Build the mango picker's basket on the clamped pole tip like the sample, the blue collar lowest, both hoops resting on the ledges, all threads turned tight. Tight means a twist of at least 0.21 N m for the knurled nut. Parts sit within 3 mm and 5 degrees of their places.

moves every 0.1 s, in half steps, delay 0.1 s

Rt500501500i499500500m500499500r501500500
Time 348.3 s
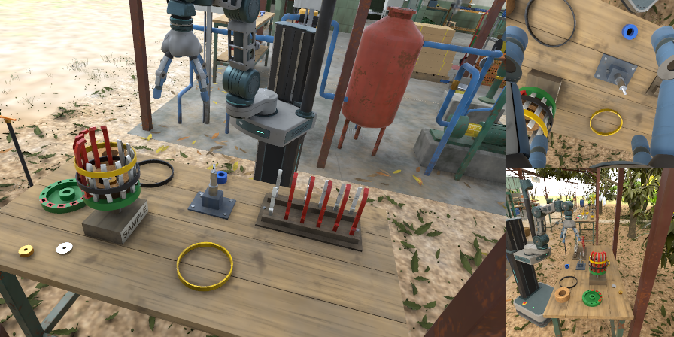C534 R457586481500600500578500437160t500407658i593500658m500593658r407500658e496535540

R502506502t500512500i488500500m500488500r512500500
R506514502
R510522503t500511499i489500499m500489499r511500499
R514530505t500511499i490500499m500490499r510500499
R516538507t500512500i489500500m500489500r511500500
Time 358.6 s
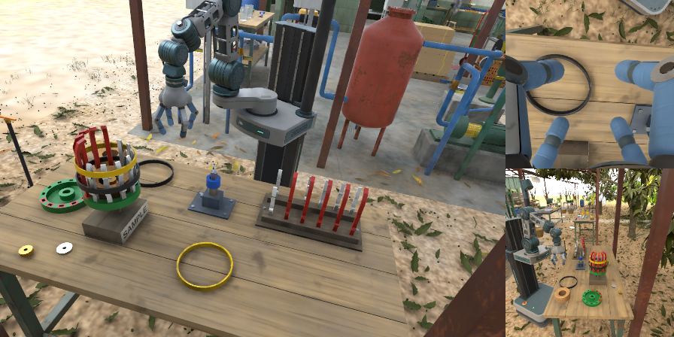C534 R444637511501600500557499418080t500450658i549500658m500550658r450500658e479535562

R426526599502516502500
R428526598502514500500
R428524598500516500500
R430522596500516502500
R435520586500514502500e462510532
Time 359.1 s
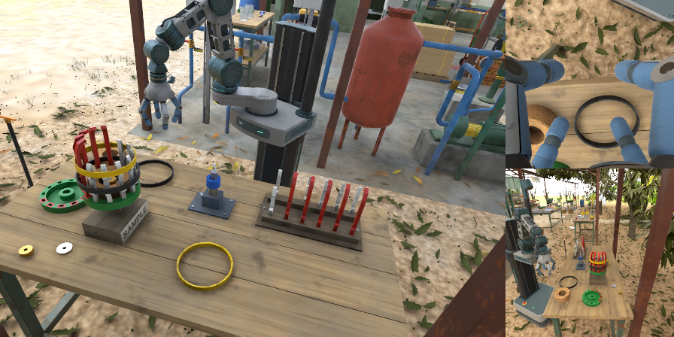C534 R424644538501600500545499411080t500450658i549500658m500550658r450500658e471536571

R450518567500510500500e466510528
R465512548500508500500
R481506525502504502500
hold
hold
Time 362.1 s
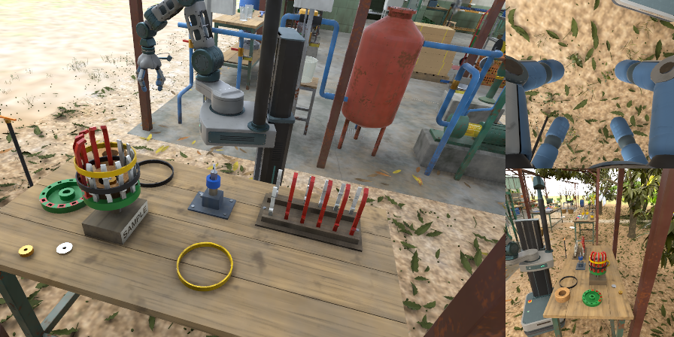C534 R389648638500600500458500409080t500450658i549500658m500550658r450500658e442538616

B503500512
B507500520
B509500529
B511500537
B514500545
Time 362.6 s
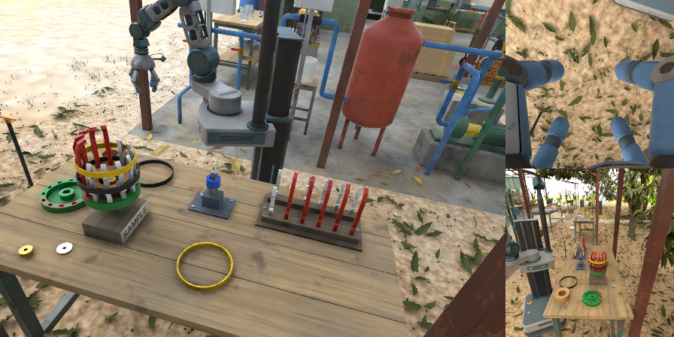C534 R382648629500600500465500406080t500450658i549500658m500550658r450500658e437538612

B517500551
R498502498 B518501558
B520501565
B522501570
R500500498 B523501574
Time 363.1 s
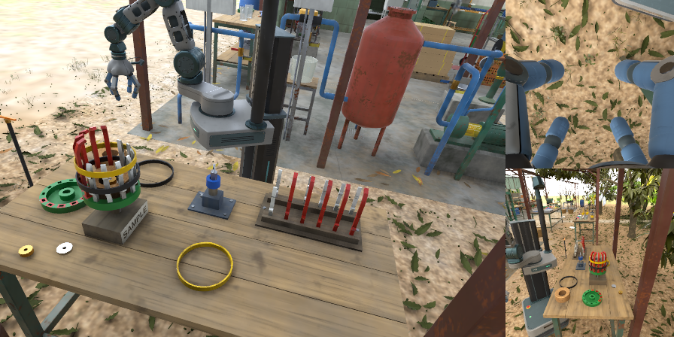C534 R364648601500600500485500401080t500450658i549500658m500550658r450500658e422538597

B524502579
B526502582
B527502583
B527502584
B526502585
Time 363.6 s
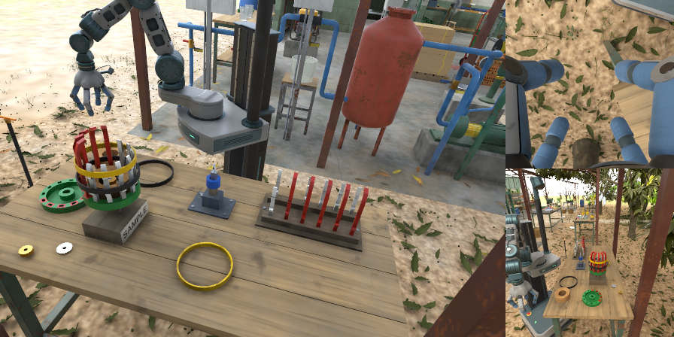C534 R349648556500600500514500401080t500450658i549500658m500550658r450500658e407538570

B526502584
B526503583
B526503581
B525502576
B523502570
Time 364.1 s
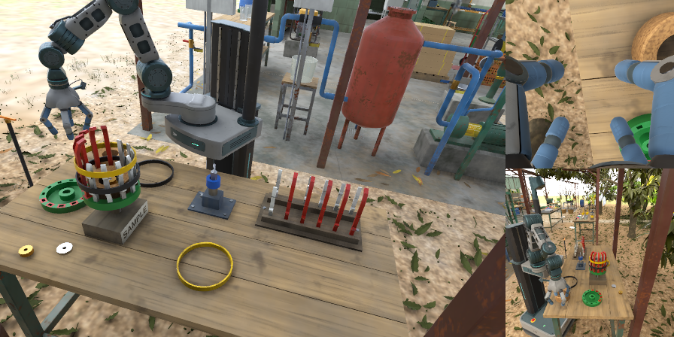C534 R350648506500600500544500410080t500450658i549500658m500550658r450500658e400538537

B522502567
B520502562
B518502554
B516502548
B514501541
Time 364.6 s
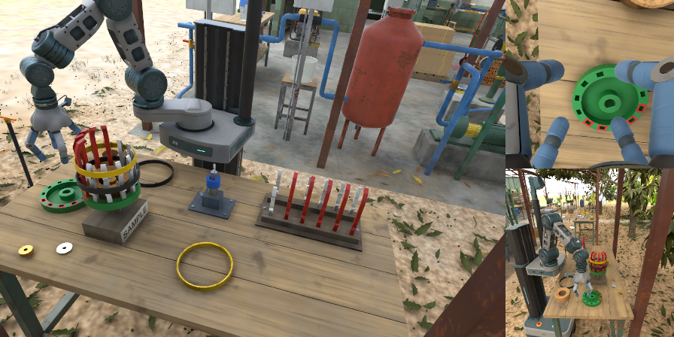C534 R360648469500600500565500424080t500450658i549500658m500550658r450500658e401538510

R498500500 B512501534
R498500502 B509501527
B506501519
B503501511
R498498502
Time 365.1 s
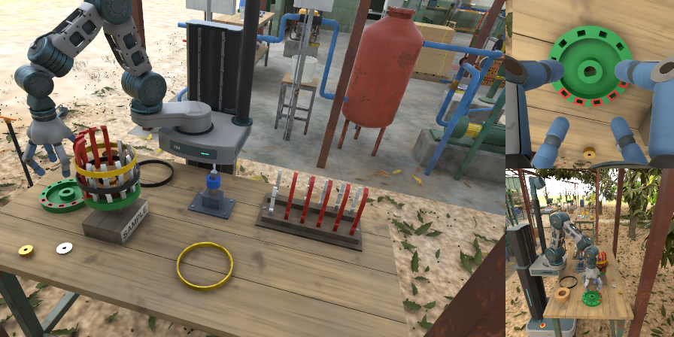C534 R367648454500600500572500431080t500450658i549500658m500550658r450500658e404538497

hold
hold
hold
R500524498 B500500500
R500548498
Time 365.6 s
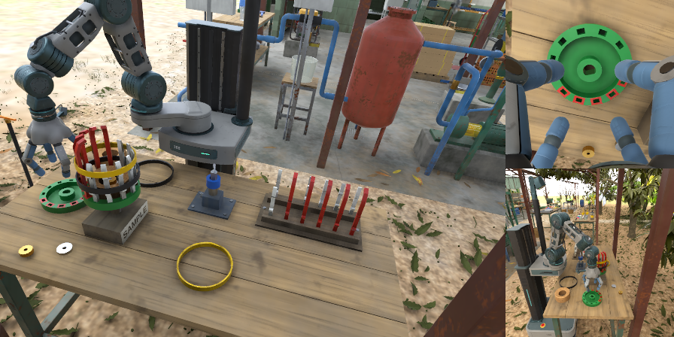C534 R367648454500600500573500431080t500450658i549500658m500550658r450500658e405538497

R500556498
R500550498
R500530500
R500510500
hold
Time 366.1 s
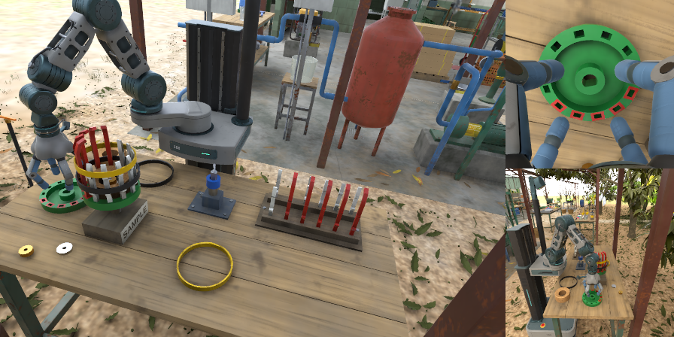C534 R367660453500600500573500431080t500450658i549500658m500550658r450500658e399542490

hold
R500516498t500506500i494500500m500494500r506500500
R500532498t500512500i488500500m500488500r512500500
R500546500500502500500t500512500i488500500m500488500r513500500
R500550500t500512500i487500500m500487500r513500500
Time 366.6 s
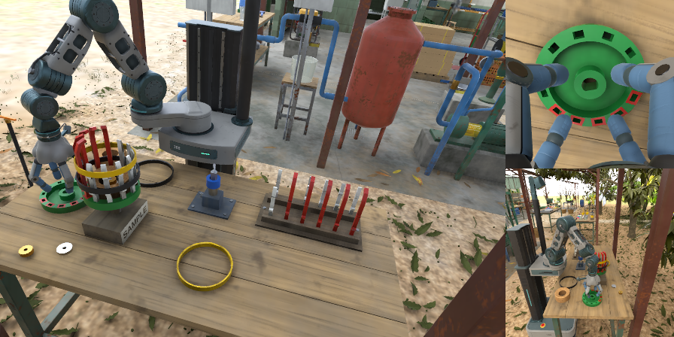C534 R367664453500600500572500431064t500459658i542500658m500542658r458500658e398543488

R502544500t500512500i487500500m500487500r513500500
R500534500t500512500i487500500m500487500r513500500
R500520500t500502499i496500499m500496499r504500499
R500508500t500505497i490500496m500490496r509500496
Rt500511494i481500491m500481491r518500491
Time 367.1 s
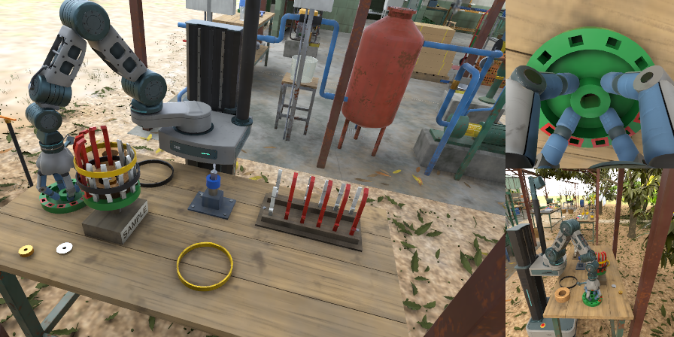C534 R367673453500600500572500431041t500471658i530500658m500530658r471500658e393548483

Rt500514494i477500489m500477489r522500489
hold
hold
R500476500
R500448500
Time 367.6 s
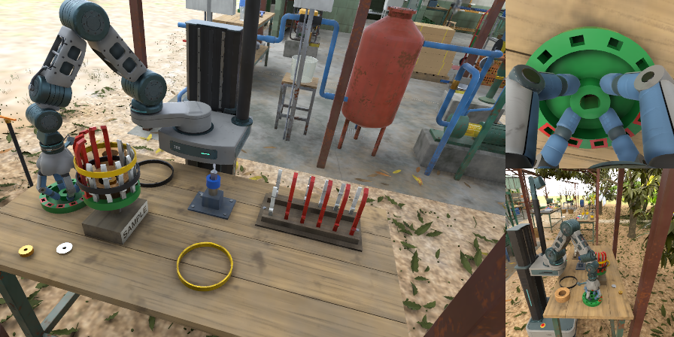C534 R367673453500600500572500431038t500472656i529500657m500529657r472500657e393548483

R502416502
R502394504
R504380506
R508376508500502500500
R513374509
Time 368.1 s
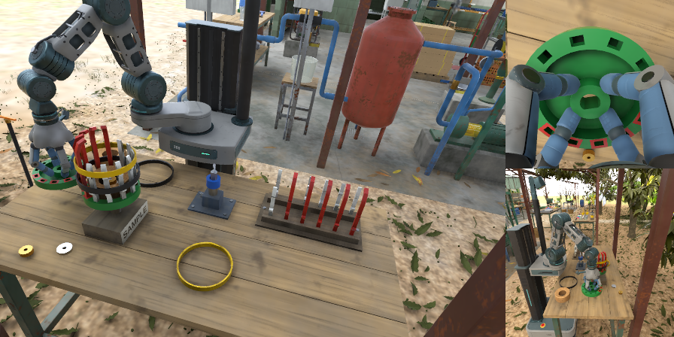C534 R368647454500600500572500430038t500472656i529500657m500529657r472500657e404539495

R517374511500504498500
R521376511
R527376510502504500500
R536378506502506500500
R548382499502506498500
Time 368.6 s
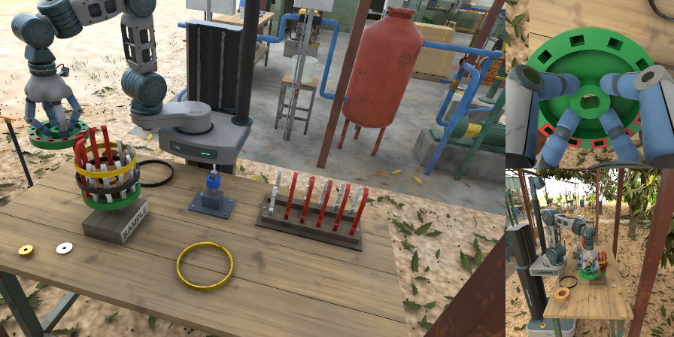C534 R373614457499600500569500428038t500472656i529500657m500529657r472500657e418535510

R560390492500506498500
R567404484500508498500e521502515
R559434485502506500500e503500510
R541466486502504500500e479500515
R533486486e473498516
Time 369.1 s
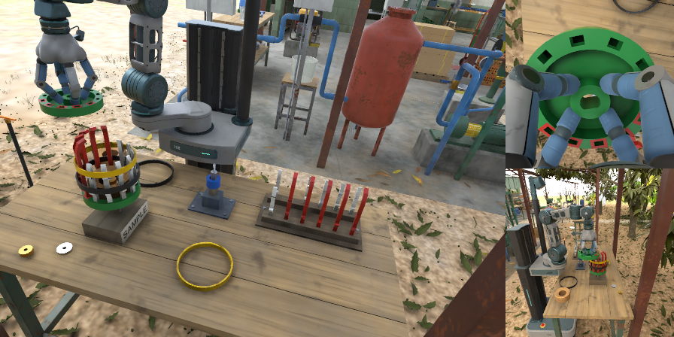C534 R389590454499600500565500424038t500472656i529500657m500529657r472500657e425535516

R533490486500502498500e484498507
R535486484500504498500e496500498
R541482482500504500500
R564482470500506500500
R594484456500508500500
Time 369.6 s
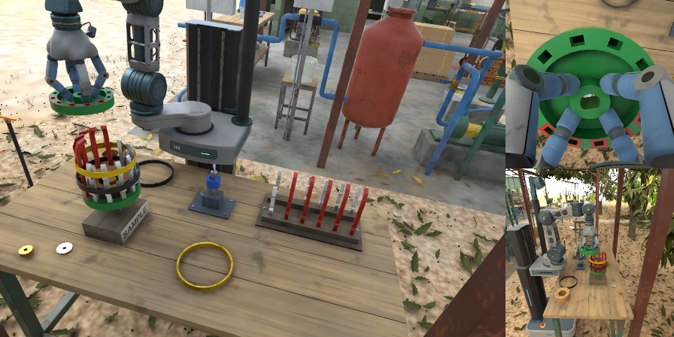C534 R399586450500600500562500422037t500472656i528500657m500529657r472500657e422535517

R611496445500508500500
R613508445500510500500
R613522449500510498500
R613532453500510498500
R610542461500510498500e502498462
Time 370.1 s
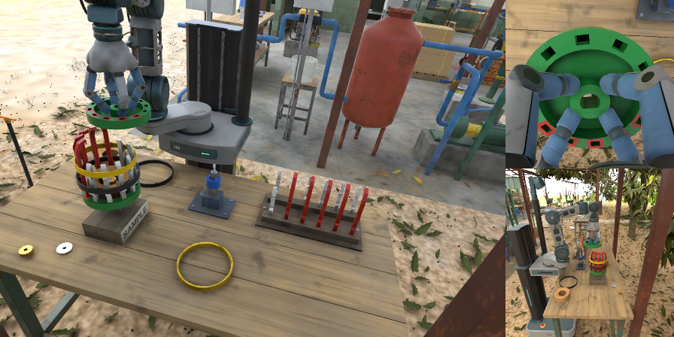C534 R428588437500600500555500417037t500472656i528500657m500528657r472500657e426535509

R604550470500512500500e504496462
R601558482500512500500e512498467
R606566492498512500500
R601574508498512498500
R594576527500512498500
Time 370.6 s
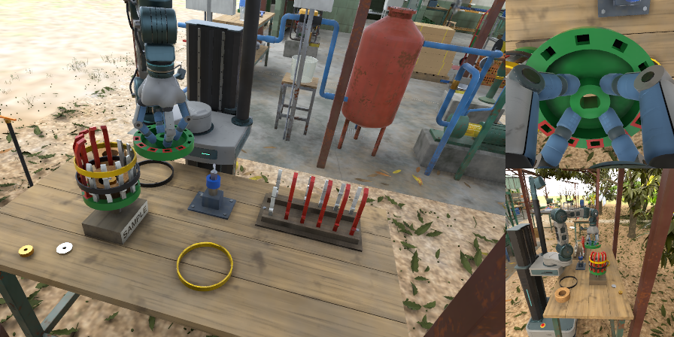C534 R456604432499600500545500411037t500472656i528500657m500528657r472500657e430535499

R587574547500512498500
R582570561500512498500
R570562572500510498500
R563554576500510498500
R548540567
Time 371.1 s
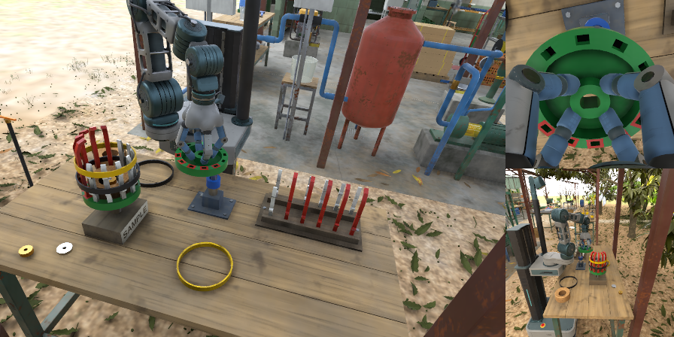C534 R478622446499600499536500407037t500472656i528500657m500528657r472500657e432535497

R533526552502504498500
R518514529t500512495i478500489m501479490r520500491
Rm501479490
R500500502m501479490
Rm501479490
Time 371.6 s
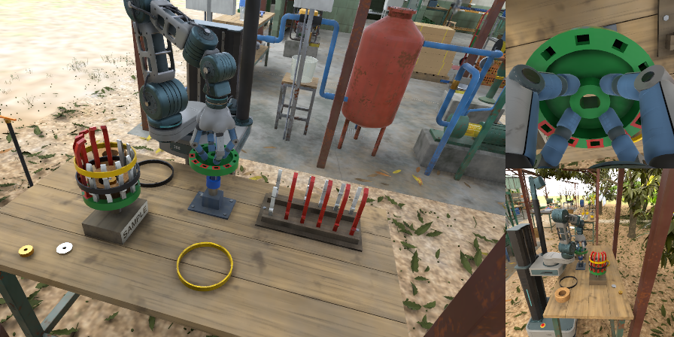C534 R484628455500600500533500406037t500472656i528500657m500528657r472500657e431536496

Rm501479490
R500500502500494500500m501479490
R502504504500488500500m501479490
R502514506500486500500i478499489m501479490r520499491
R500524504500488500500i478499489m502479490r520499491
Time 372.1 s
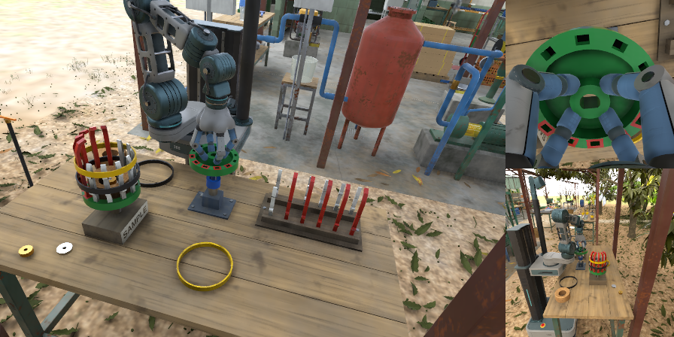C534 R484628456500600500538500408037t500472656i528500657m500528657r472500657e431536496

R500532502i478499489m502479490r520499491
R500534502500498500500i478499489m502479490r520499491e511494483
R500524500i478499489m502479490r520499491
Ri478499489m502479490r520499491
Ri478499489m502479490r520499491
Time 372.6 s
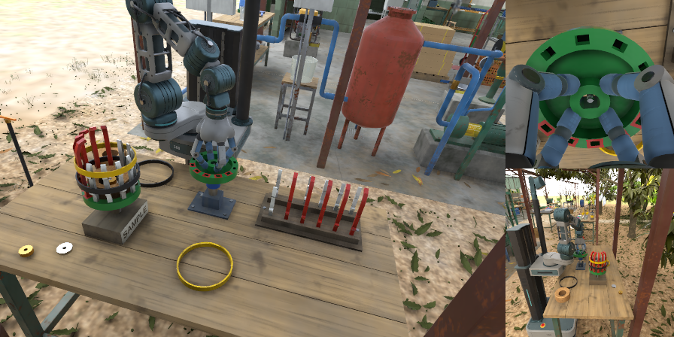C534 R484636457500600500542500409037t500472656i528500657m500528657r472500657e434535493

Ri478499489m502479490r520499491
Ri478499489m502479490r520499491
R500502500i478499489m502479490r520499491
R500506500500498500500i478499489m502479490r520499491
R500510500i478499489m502479490r520499491
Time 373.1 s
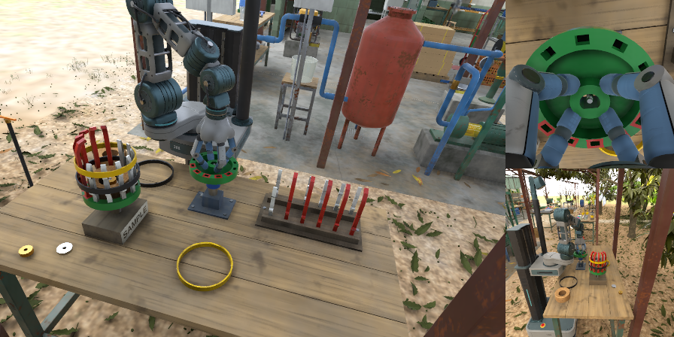C534 R485636456500600500542500409037t500472656i528500657m500528657r472500657e434535493

R500510500i478499489m502479490r520499491
R500508500i478499489m502479490r520499491
R500508500i478499489m502479490r520499491
R500508500i478499489m502479490r520499491
R500510500t500512496i478499489m502479490r520499491
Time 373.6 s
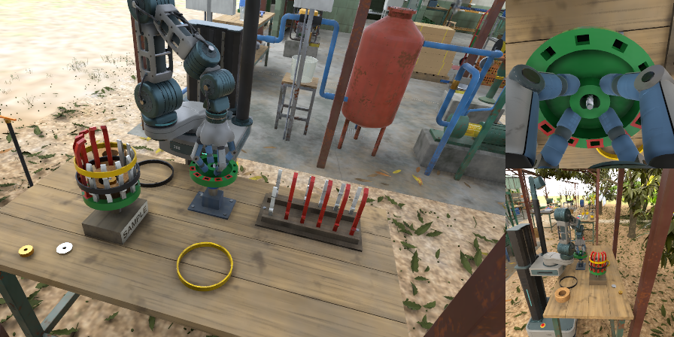C534 R485639456500600500543500410037t500472656i528500657m500528657r472500657e435535492

R498510500i478499489m502479490r520499491
R498508500500502500500i478499489m502479490r520499491
R500508500i478499489m502479490r520499491
R500510500i478499489m502479490r520499491
R500510500i478499489m502479490r520499491
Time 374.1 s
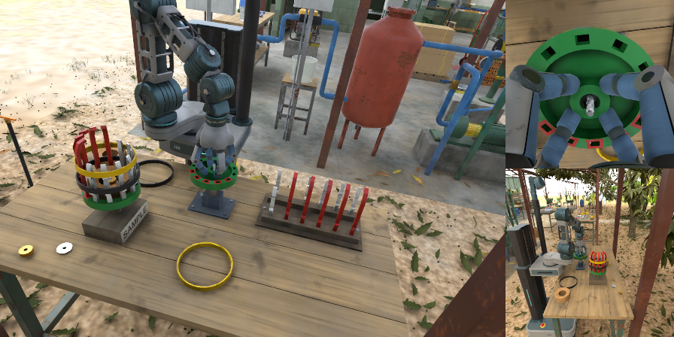C534 R484642457500600500542500409037t500472657i528500657m500528657r472500657e437535491

R500508500i478499489m502479490r520499491
Ri478499489m502479490r520499491
R500502500i478499489m502479490r520499491
Ri478499489m502479490r520499491
Ri478499489m502479490r520499491
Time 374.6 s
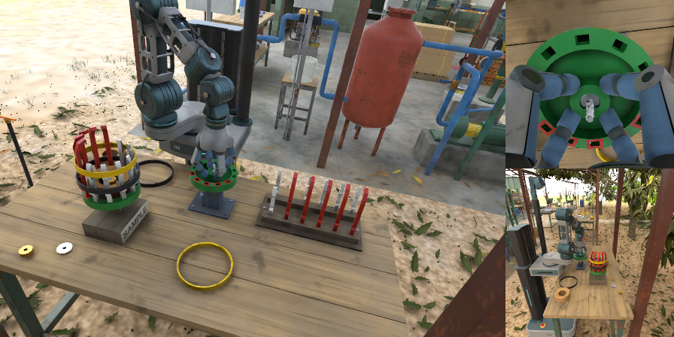C534 R484644457500600500542500409037t500472657i528500657m500528657r472500657e438535490

Rt500510496i481499491m502482492r517499492
R500498500500502500500t500504498i492499497m501492497r507499497
Rt500499500i501500500m500501500r499500500
R500498500500504500500t500497500i503500500m500503500r497500500
R500496500t500496500i504500500m500504500r496500500
R500478500t500486500i514500500m500514500r485500500
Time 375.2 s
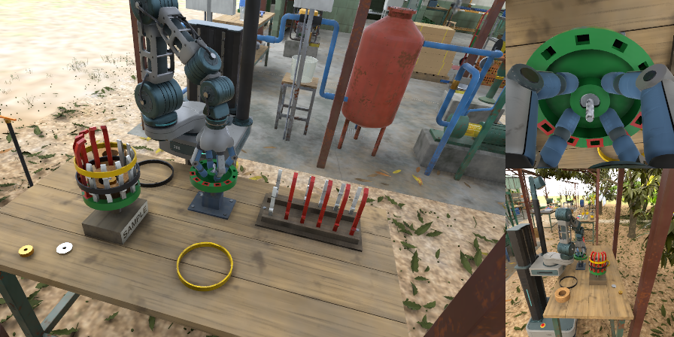C534 R484643456500600500540500408042t500469657i531500657m500531657r470500657e438535490

R498456500t500486500i514500500m500514500
R496440494500502500500
R491434484500506500500t500496500m500505500
R479448455500516500500r498500500
R464472426500524500500
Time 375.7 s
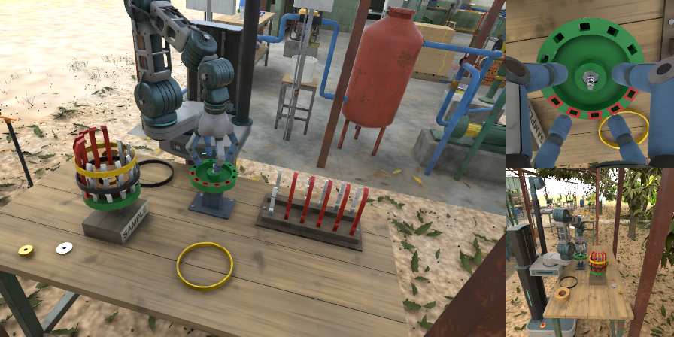C534 R483630454500600500537500407071t500455657i545500657m500545657r455500657e432535495

R452494405500532500500
R446508393500536500500e521504453
R439518389500538502500
R435524390498538502500
R436526392498536500500
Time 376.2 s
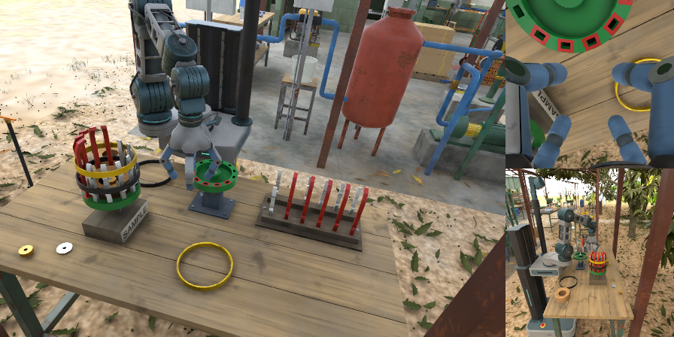C534 R469630427500600501506501400072t500455657i545500657m500545657r455500657e436536486

R434528396498536500500
R426528400498538500500
R422530404496540500500
R415532411496542500500
R407534421498546500500
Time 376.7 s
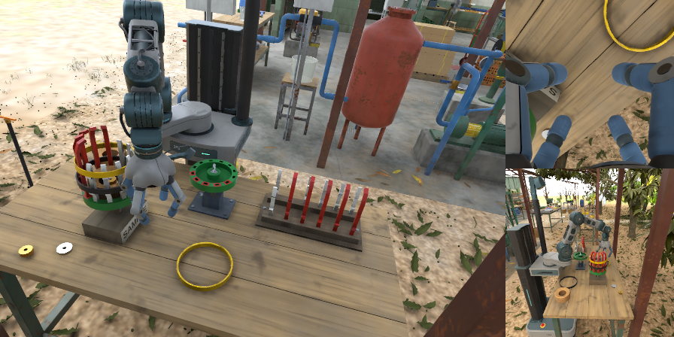C534 R450637400500600501471501404072t500455657i545500657m500545657r455500657e437542466

R398536436498550502500
R391538452498552502500
R384538471498556500500
R379540489498560500500
R380540507498560500500
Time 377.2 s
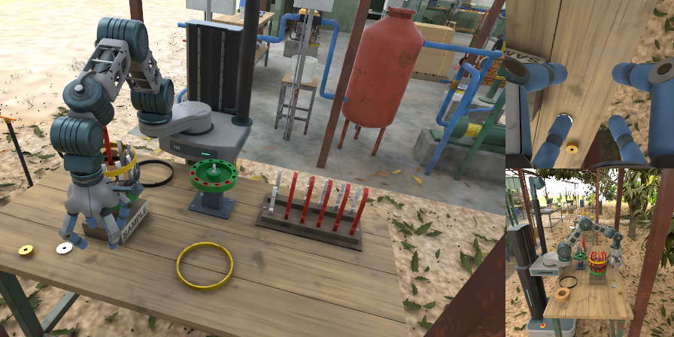C534 R421647387501600501430501429072t500455657i545500657m500545657r455500657e428551452

R385540523498562502500e440520506
R394540540498562502500
R409542551500558500500
R435534550500546500500
R458526543500532500500
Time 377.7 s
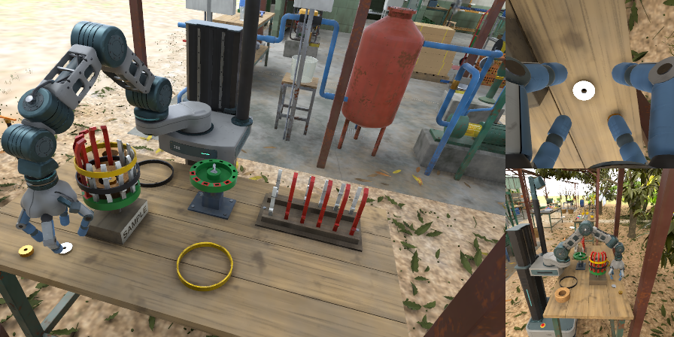C534 R393658396501600500403501476072t500455657i545500657m500545657r455500657e413555454

R480514527500518502500
R493506512
R500500502500500500500
hold
R500500500
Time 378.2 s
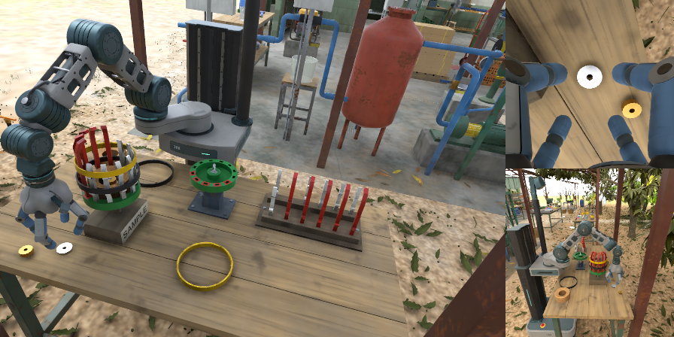C534 R389661400500600500401500488072t500455657i545500657m500545657r455500657e410555456

Rt500503500i497500500m500497500r503500500
R502512498t500511500i488500500m500489500r512500500
R502528498t500511500m500489500
R502544498t500511500i488500500m500488500r512500500
R502550500t500511500i488500500m500488500r512500500
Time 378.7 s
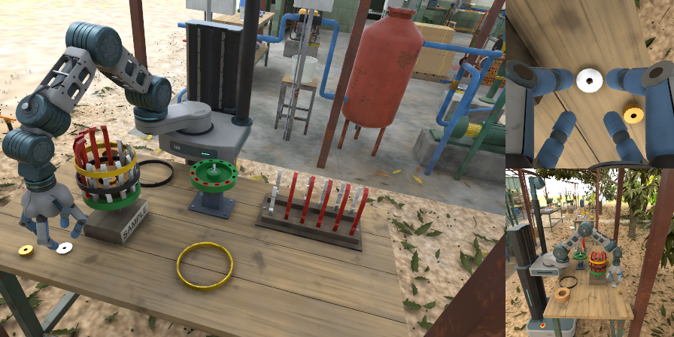C534 R389665400500600500401500487052t500465657i535500657m500536657r465500657e409556455

R500546500t500511500i488500500m500489500r512500500
R500538500t500511500i488500500m500488500r512500500
R500524500t500508500m500491500
Rt500503499i494500498m500494498r506500498
Rt500508496i486500493m500486493r514500493
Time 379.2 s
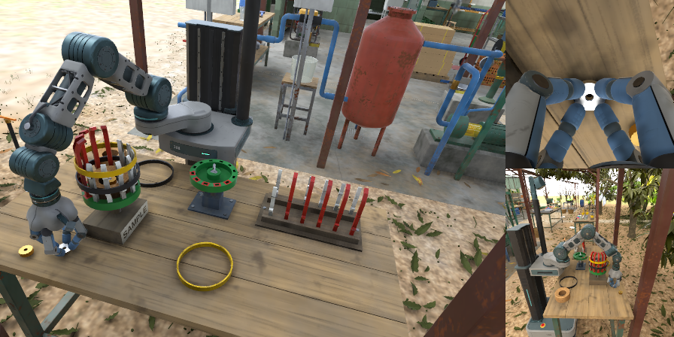C534 R390674400500600500401500487021t500480657i520500658m500520658r479500658e408561450

Rt500513494i479500489m500479489r522500489
Rt500513494i479500489m500480489r521500489
hold
hold
R500484502
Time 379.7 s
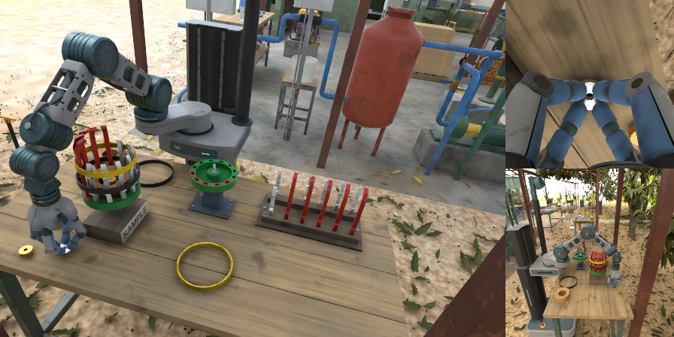C534 R390674400500600500401500487016t500482656i517500656m500517656r483500656e408561450

R500460502
R500436500
R502426498
R517432481500496500500
R536442462500492500500
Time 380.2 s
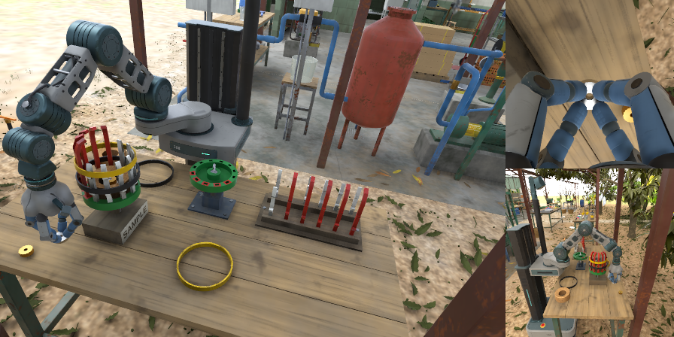C534 R390661400500600500401500487016t500482656i517500657m500517656r483500657e410555455

R561450444500488500500
R578452435500486500500
R593452442500484500500
R600452458502482500500
R605452482500482500500e548486501
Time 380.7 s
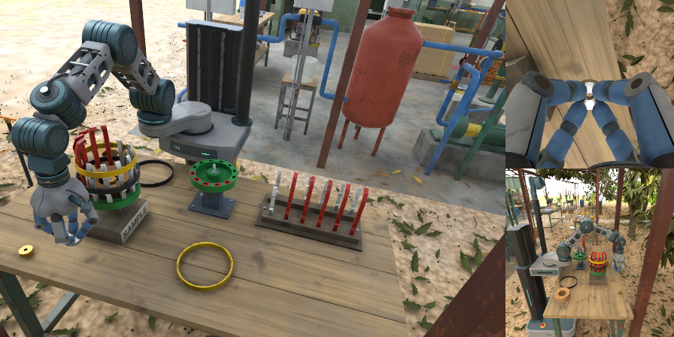C534 R409647386500600500403500475016t500482656i517500657m500517656r483500657e421553451

R608456504500484500500
R606458532500486500500
R605460548500486500500
R598462562500488500500
R590466571502488498500
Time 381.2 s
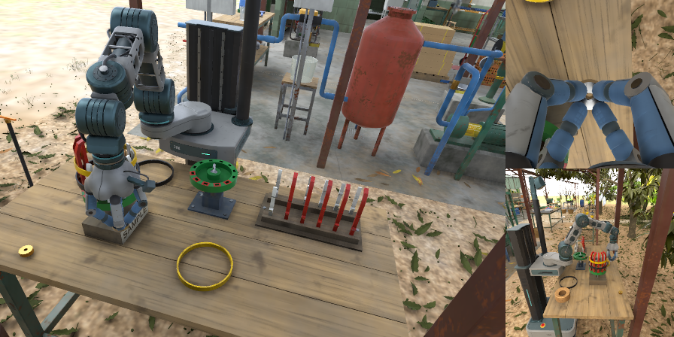C534 R438636392499600499408499461016t500482656i517500657m500517656r483500657e434546458

R585470579502488498500
R579472586502488500500
R576472592502488500500
R574474594502486500500
R568478598502486498500
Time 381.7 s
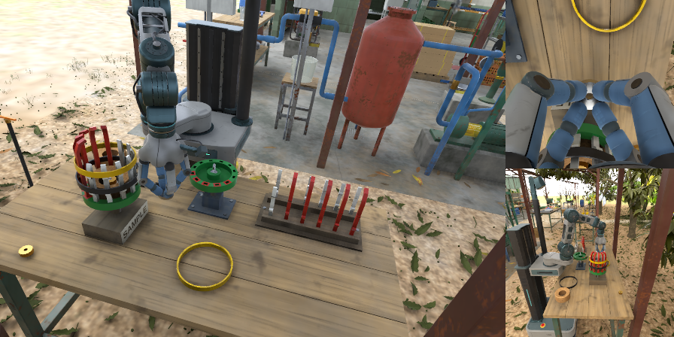C534 R460628414500600499413499451016t500482656i517500657m500517656r483500657e439537477

R564482602502486498500
R562488605502486500500
R562496603502486500500
R558506599502486500500
R552516593502486500500e473504516
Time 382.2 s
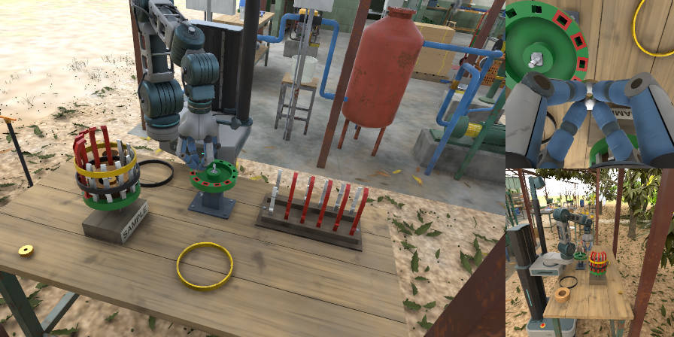C534 R477625441500600499420499440016t500482656i517500657m500517656r483500657e435535494

R540520574502490500500
R527520553502492498500
R516512529
R507504512
R500500502502500500500t500511494i481500489m500482490r519500489
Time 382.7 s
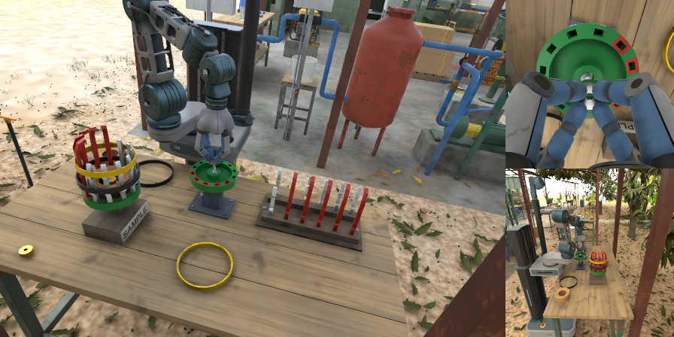C534 R484629456500600499425499434016t500482656i517500657m500517656r483500657e430536496

R500500498t500508497i486500493m500487494r514500493
hold
R500504500t500508496
R500508500m500487493
R500510500
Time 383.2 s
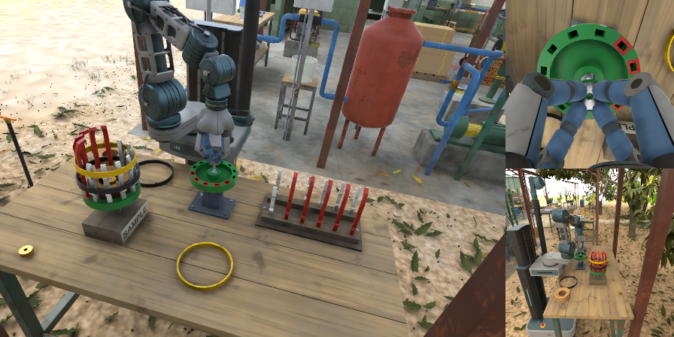C534 R484630456500600500425500434016t500482656i517500657m500517656r483500657e431536496

R500510500
R500510500
R502510500
R500510502
R500510500t500510495i484500491m500485492r517500491
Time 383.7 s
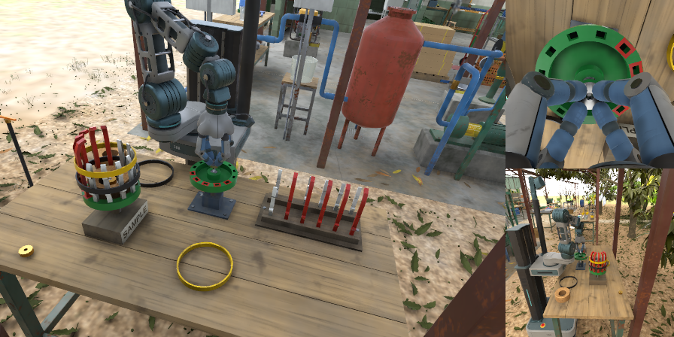C534 R485632456500600500425500434016t500482656i517500657m500517656r483500657e432536495

R500510500t500511495i482500490m500482491r519500490
R500510500t500512493i480500488m500480489r521500488
R500510500
R500508500
R500508500
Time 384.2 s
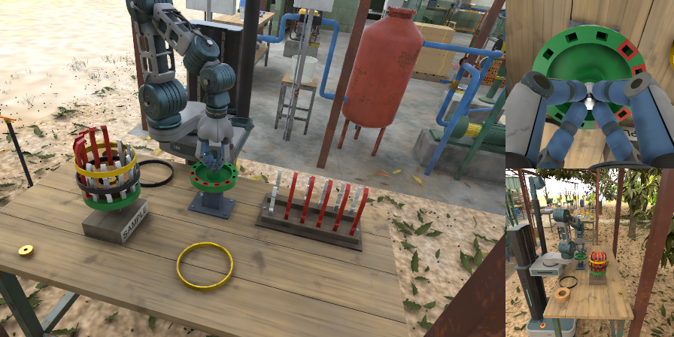C534 R485635456500600500425500434016t500482656i517500657m500517656r483500657e434535494

R500510500
R500510500
R500510500
R500510500
R500510500
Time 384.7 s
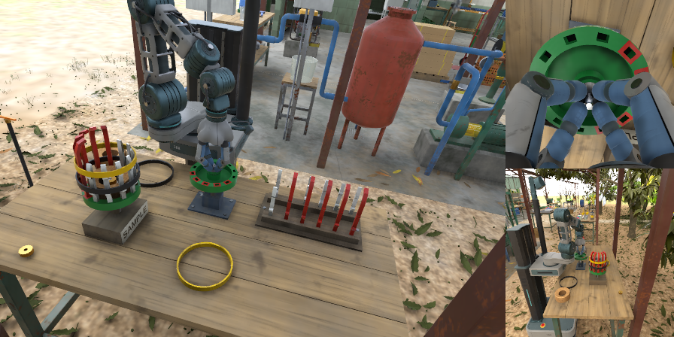C534 R485638456500600500425500434016t500482656i517500657m500517656r483500657e435535493

R500506500
hold
hold
R500500500
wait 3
R500502500500498500500t500512494i481500489m500481489r520500489
R500504500t500500498i494500495m500494495r507500495
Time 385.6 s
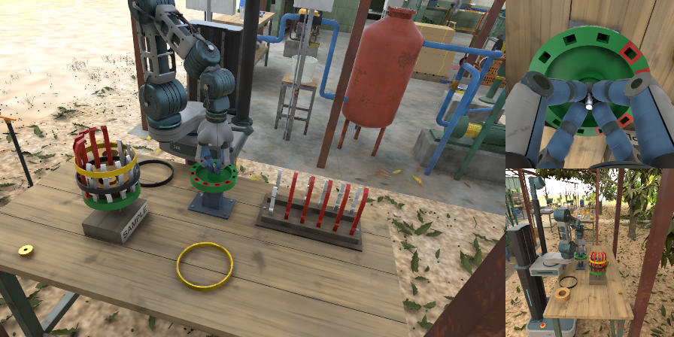C534 R485638456500600500425500434016t500482656i517500657m500517656r483500657e435535493

R500504500500496500500t500483501i516500500m500517500r484500500
R500500500t500472502i528500501m500529501r472500501
R500478500t500473502i531500502m500530502r467500502
R498454498500498500500i520500501m500519501r479500501
R493444488500494500500t500494500i509500500r491500500
